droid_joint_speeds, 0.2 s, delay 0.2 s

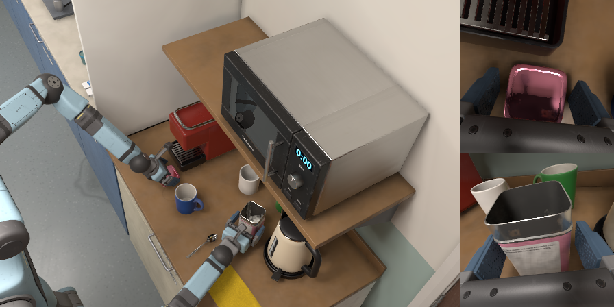R joints 36 4 -39 50 -138 -5 -17, 822 -64 60, 90 42 -10, 42 -91 0, 94. L joints 77 39 -121 87 -154 40 94, 685 296 25, 63 0 -77, 0 -100 0, 94. Torso joints 481. Camera 211 -802 1658, 35 51 -78, 86 -51 5

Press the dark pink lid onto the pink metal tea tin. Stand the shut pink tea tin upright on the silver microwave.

[0.01, 0.00, -0.02, -0.02, 0.00, -0.01, 0.02, 0.00, 0.00, -0.01, 0.00, -0.01, 0.01, 0.00, 0.00, 0.00, 0.000]
